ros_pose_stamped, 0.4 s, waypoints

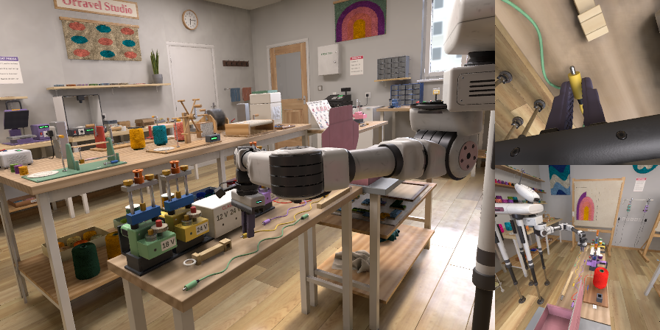R 728 8 46, 4 4 -100, 87 -49 1, 12. Camera 288 826 445, 45 -87 -21, -89 -45 -7
pose: {position: {x: 0.7280, y: 0.0081, z: 0.0459}, orientation: {x: -0.863, y: -0.504, z: -0.027, w: 0.010}}
gripper: {position: 0.0123}

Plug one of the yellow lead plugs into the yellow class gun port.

pose: {position: {x: 0.7536, y: 0.0633, z: 0.0698}, orientation: {x: -0.961, y: -0.274, z: -0.030, w: 0.007}}
gripper: {position: 0.0000}
